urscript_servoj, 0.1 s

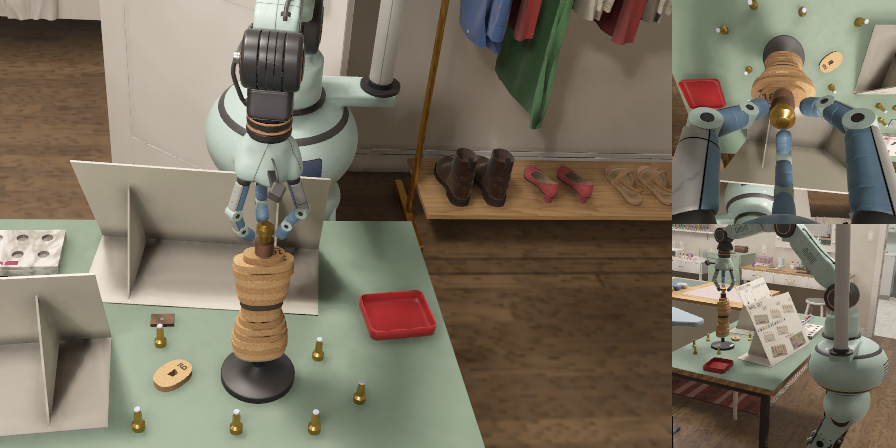R joints 8 35 68 1 72 108, 593 -81 304, 0 0 -100, -44 -90 0, 35, tips 0 -25 146, 22 13 147, -22 13 147. Torso joints 310. Base. Camera 1527 -155 991, -80 15 -58, 12 99 9
servoj([0.1393, 0.6036, 1.1806, 0.0165, 1.2641, 1.8799])
rq_move(192)
set_thumb([0.000, -0.025, 0.146])
set_index([0.022, 0.013, 0.147])
set_middle([-0.022, 0.013, 0.147])
set_torso([0.310])
set_base([0.000, 0.000, 0.0000])

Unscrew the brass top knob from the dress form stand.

servoj([0.1380, 0.6014, 1.1841, 0.0137, 1.2603, 2.3418])
set_index([0.023, 0.013, 0.147])
set_middle([-0.022, 0.012, 0.146])
